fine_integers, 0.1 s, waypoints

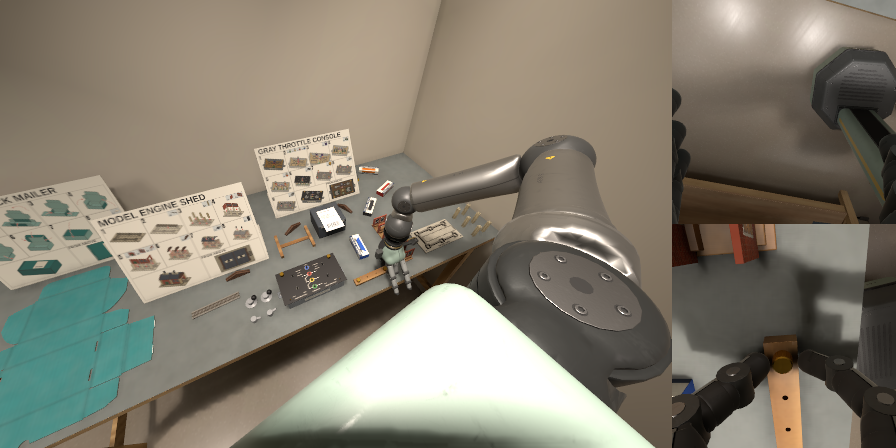R 357 -429 30, -1 -2 -100, -99 17 0, 18, tips 0 -19 145, 23 101 130, 0 17 147, -23 97 134. L 317 483 384, 0 0 -100, 0 -100 0, 126, tips 0 76 145, 23 -74 147, 0 -74 147, -23 -74 147. Base. Head -34 49. Camera 117 -45 740, 54 -37 -75, -57 -82 0
35697,-42893,2975,20188,-23862,137,1832,0,-1891,14478,2303,10110,13017,0,1711,14671,-2303,9660,13447,31726,48264,38421,31405,-7,-34,12610,0,7573,14486,2303,-7409,14653,0,-7409,14653,-2303,-7409,14653,0,0,0,-6018,8506

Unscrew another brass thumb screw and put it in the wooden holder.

37065,-40548,7747,17387,-25980,96,2408,0,-2141,14478,2303,10230,12947,0,1962,14671,-2303,10195,12935,31678,48282,38428,31402,-7,-17,12610,0,7573,14487,2303,-7409,14653,0,-7409,14653,-2303,-7410,14653,22,22,0,-5978,8509
